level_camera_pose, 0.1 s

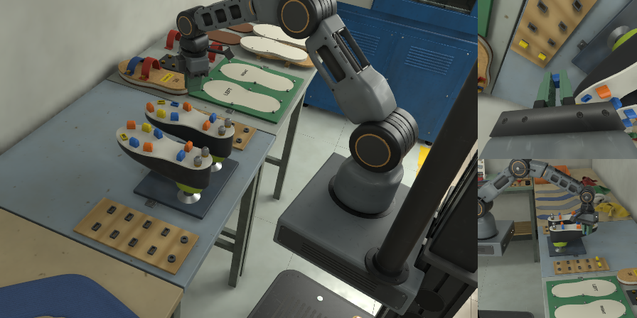R -63 662 1078, 1 100 0, 44 -1 -90, 11. Base. Camera 830, 7 65 76, 99 -10 0
R484665520501600500544499410011 B500500500

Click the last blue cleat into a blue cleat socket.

R480655512501600499505499400000
